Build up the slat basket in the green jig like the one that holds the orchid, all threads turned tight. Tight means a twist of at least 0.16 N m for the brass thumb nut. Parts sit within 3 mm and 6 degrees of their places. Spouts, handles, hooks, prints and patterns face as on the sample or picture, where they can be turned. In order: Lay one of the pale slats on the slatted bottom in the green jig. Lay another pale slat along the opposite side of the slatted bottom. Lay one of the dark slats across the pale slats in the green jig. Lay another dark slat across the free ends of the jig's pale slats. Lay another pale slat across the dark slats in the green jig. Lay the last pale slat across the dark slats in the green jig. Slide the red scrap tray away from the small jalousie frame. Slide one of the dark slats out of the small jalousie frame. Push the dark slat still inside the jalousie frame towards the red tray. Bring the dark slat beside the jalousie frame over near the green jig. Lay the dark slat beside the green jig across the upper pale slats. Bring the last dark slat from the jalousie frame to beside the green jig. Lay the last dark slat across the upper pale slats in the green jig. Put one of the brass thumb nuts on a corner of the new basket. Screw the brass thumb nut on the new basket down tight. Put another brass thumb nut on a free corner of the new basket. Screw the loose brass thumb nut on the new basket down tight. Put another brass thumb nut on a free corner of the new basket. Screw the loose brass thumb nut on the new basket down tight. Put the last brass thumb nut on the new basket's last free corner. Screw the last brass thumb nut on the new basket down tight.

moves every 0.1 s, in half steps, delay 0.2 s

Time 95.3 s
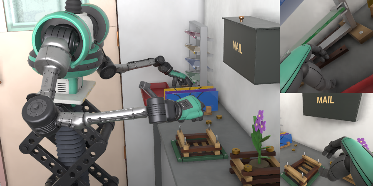C516 R536599533511571570586458529032t515523625i524571626m506570625r490540566l478539559e429582500 L554645754515599500401515498058t515490625i524417626m506417625r490460566l479461560e452597712

hold
L502502502
L502504502500502502500t500498500i500502500m500501501
L498504500m500501500
L494502499499500504500t501493500i500504500m500503500r500500497l500500498
L492502499t501489499i500505500m500506499l501500497
L490502499499500506500t501493499m500505499r500500497
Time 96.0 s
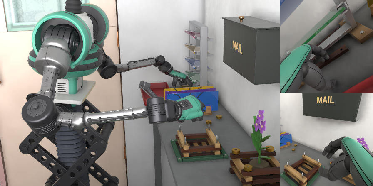C516 R536599533511571570586458529032t515523625i524571626m506570625r490540566l478539559e429582500 L554645754514599500401514498055t515488625i524419626m506417625r490460566l479461559e452596712

L488502498499500506500t500491498i500507499m500507499r500500497l501499497
L488502498499500506500t500496499m500505500r500500497
L488502498499500506500t500494499i500507499m500506500r500500497l500500498
L492498499t500497500r500500497l500500498
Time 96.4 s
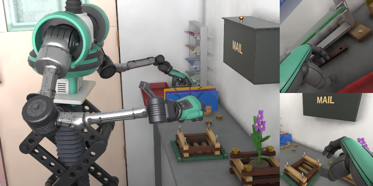C516 R536599533511571570586458529032t515523625i524571626m506570625r490540566l478539559e429582500 L552645754511599500401511498037t516477623i524425625m506425624r490460561l479460556e451596713

L492498499499500504500t500494500i500505500m500505500l500500498
L492498497499500504500t499501501i500502501m500502501r500500506l500501505
Lt499501501i500502501m500503501
L498498500t500501500i500499500m500500501
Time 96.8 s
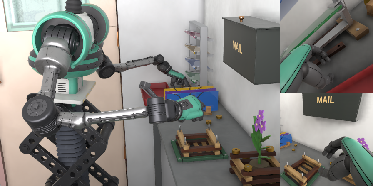C516 R536599533511571570586458529032t515523625i524571626m506570625r490540566l478539559e429582500 L550645753508600500400508498028t516473623i524430625m506430624r491460559l479460554e450596713

Lt500494499i500503499m500503499r499499500l500499500
Lt500500501i500501500m500501500r500500501l500500501
L500496500t500497500i500503500m500503499r500500499l500500499
L500482500t500503501i500500501m500499501r500500501l500500501
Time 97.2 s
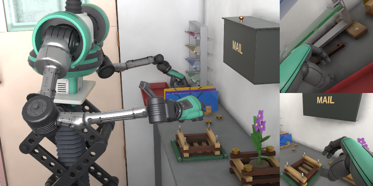C516 R536599533511571570586458529032t515523625i524571626m506570625r490540566l478539559e429582500 L549645753507600500400507498025t515472623i524431625m506432625r490459565l479461559e449596713

L496466499t500502500
L488452498500500498500
L478448495501500492500
L465454489501496478500
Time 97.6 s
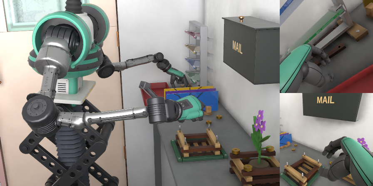C516 R536599533511571570586458529032t515523625i524571626m506570625r490540566l478539559e429582500 L548638753508600500400508498028t515474624i524432626m506431626r490459566l478461560e447595714

L450464485501494464500
L439474486502494458500
L437480486502494458500
L447486489501496466500
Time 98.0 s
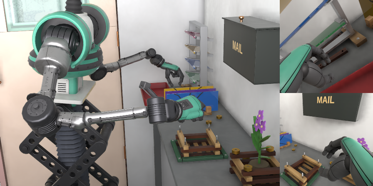C516 R536599533511571570586458529032t515523625i524571626m506570625r490540566l478539559e429582500 L541631751526596501404526496028t515475624i524432626m506431626r490459566l478461560e432601706

L463492493501496474500
L482496498
L494500497
L500502500500500500500
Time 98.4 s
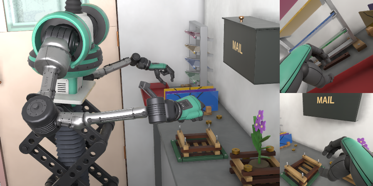C516 R536599533511571570586458529032t515523625i524571626m506570625r490540566l478539559e429582500 L532627748547588504412548493028t515475624i524432626m506431626r490459566l478461560e422604696

L500502500
hold
Lt509495500i502488501m500495501r500501502
Lt534481495i505462497m500480504r500500518l501501506
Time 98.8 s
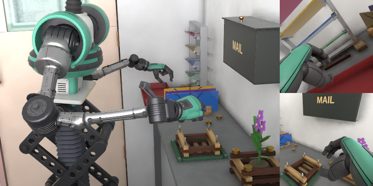C516 R536599533511571570586458529032t515523625i524571626m506570625r490540566l478539559e429582500 L532627748548588504413548493028t515475624i524432626m506431626r490459566l478461560e422604696

Lt550462481i509436480m500443497r496474549l496492531
Lt543446465i508441472m499429482r490423547l483456544
Lt523454466i505462474m499437470r487395510l469422521
Lt504472479i502483484m499469479r491416481l473427495
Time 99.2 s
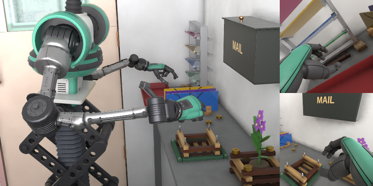C516 R536599533511571570586458529032t515523625i524571626m506570625r490540566l478539559e429582500 L532627748548588504413548493050t565442609i532373612m507380625r486437614l476453591e422604696

Lt500491492i501492491m500487488l488458481
Lt498496497m500494494r499490488l499485486
Li500498497m500495494r500497496l501493493
Lt499498499
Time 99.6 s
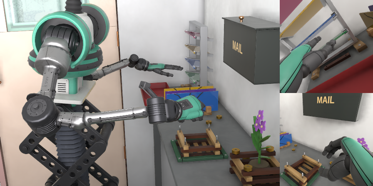C516 R536599533511571570586458529032t515523625i524571626m506570625r490540566l478539559e429582500 L532627748548588504413548493049t570414587i534355594m506346601r477354596l450381587e422604696

Li499506507m500507508r501505506l503507508
Li499512513m500511512r501512513
Li498513513r501512512l502508509
Li499506506m500507505r501506506
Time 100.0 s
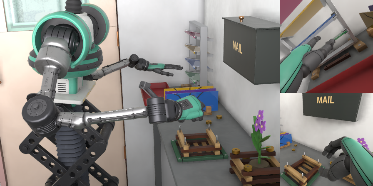C516 R536599533511571570586458529032t515523625i524571626m506570625r490540566l478539559e429582500 L532627748548588504413548493039t569412586i533362602m506354611r478360603l453384591e422604696

Li499504503m500497497r501505504l501504503
Lm500496496l501502502
Lm500496496l501502501
Lm500497496
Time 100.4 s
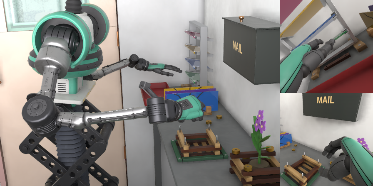C516 R536599533511571570586458529032t515523625i524571626m506570625r490540566l478539559e429582500 L532627748548588504413548493035t569412586i532368607m506358614r479366608l454388594e422604696

Ll500501500
Lm500496496
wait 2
Li499508506m500491491r501509506l502507505
Li499510507r501510507l502508506
Li499511507m500492491r501511507l502509506
Li499511506m500493492r501512506l502509505
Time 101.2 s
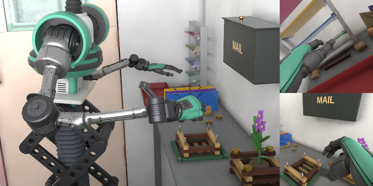C516 R536599533511571570586458529032t515523625i524571626m506570625r490540566l478539559e429582500 L532627748548588504413548493033t569412586i531374612m506354610r480374613l455394598e422604696

Li498511505m500494493r501512505l502508504
Li498511504m500494493r502512505l502508503
Li498511504m500495493r502513504l502508502
Li499512503m500495494r502513504l502508502
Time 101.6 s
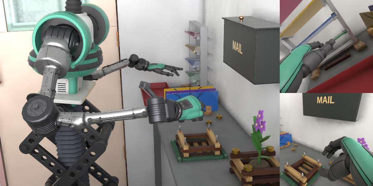C516 R536599533511571570586458529032t515523625i524571626m506570625r490540566l478539559e429582500 L532627748548588504413548493028t569412586i529390619m506348605r482389621l458405604e422604696

Li499512503m500495494r501512503l502509502
Li499511502r501512502l503510502
Li498512501r501512501l503510501
Li498511501r501511500l503510501
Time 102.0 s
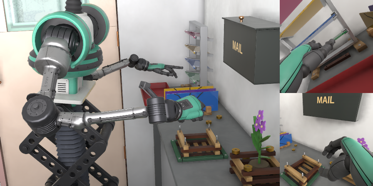C516 R536599533511571570586458529032t515523625i524571626m506570625r490540566l478539559e429582500 L532627748548588504413548493024t569412586i528402622m506344599r483403624l461415606e422604696

Li498511500r501512500l502510500
Li499511499r502512499l502510500
Li499511499r502512499l502509499
Li499511498r502511498l503509499
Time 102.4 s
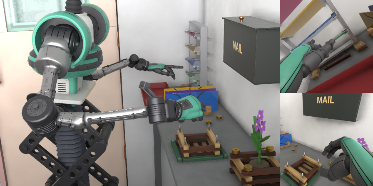C516 R536599533511571570586458529032t515523625i524571626m506570625r490540566l478539559e429582500 L532627748548588504413548493017t569412586i526418622m506343598r485420624l464429607e422604696

Li498511498r501511497l503509498
Li498511497r501511497l502509498
Li499511497r501511496l502508497
Li499510496r501510496l502508497
